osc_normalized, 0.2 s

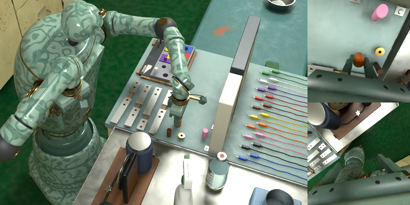R 296 -299 267, 0 0 -100, -37 -93 0, 110. L 572 -11 32, 0 0 -100, 1 -100 0, 30. Base. Camera 829 -1051 1359, -22 62 -75, 93 35 2

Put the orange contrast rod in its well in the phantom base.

[0.000, 0.000, 0.000, 0.000, 0.000, 0.000, -1.00, 0.001, -0.001, -0.003, 0.000, 0.000, 0.000, 1.00, 0.000, 0.000, 0.000]
